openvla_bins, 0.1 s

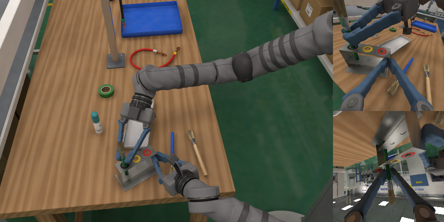R -126 141 968, -28 95 -15, 94 24 -24, 10. L -29 151 1032, -50 -31 81, 83 -42 36, 1. Camera 922, -2 -67 -74

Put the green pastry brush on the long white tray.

128 123 123 128 128 128 0 128 128 128 128 128 128 0
